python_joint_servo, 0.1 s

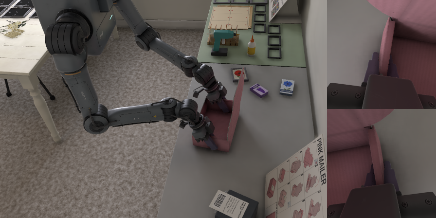R joints 0 6 -20 93 22 -63 10, 516 -196 27, 49 -9 -87, -18 -98 -1, 13. L joints 18 6 -40 77 -2 -61 33, 560 30 27, 49 -9 -87, -19 -98 0, 13. Torso joints 608. Base. Camera 561 -1127 1131, -18 71 -68, 98 16 -10
right.servo_j([-0.001, 0.102, -0.350, 1.618, 0.379, -1.099, 0.182])
right.gripper.move(0.013)
left.servo_j([0.314, 0.105, -0.703, 1.343, -0.032, -1.061, 0.571])
left.gripper.move(0.013)
torso.move(0.608)
base.move(0.000, 0.000, 0.000)

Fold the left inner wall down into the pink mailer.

right.servo_j([0.000, 0.102, -0.352, 1.615, 0.378, -1.098, 0.181])
right.gripper.move(0.007)
left.servo_j([0.314, 0.106, -0.705, 1.343, -0.028, -1.062, 0.572])
left.gripper.move(0.007)
